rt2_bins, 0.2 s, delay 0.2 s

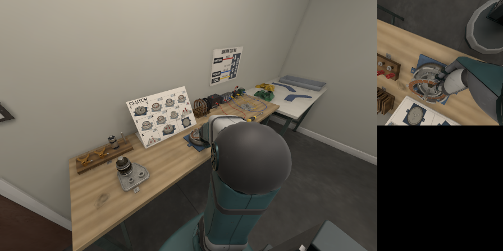R 454 -252 76, 88 -34 -33, -36 -6 -93, 0, tips 12 41 124, 25 50 125, 5 54 125. Base. Head -32 37. Camera 14 127 592, 68 -42 -60, -53 -85 0

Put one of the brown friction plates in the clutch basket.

0 128 128 128 127 127 128 245 128 125 128 128 132 128 127 132 128 128 128 128 128 128
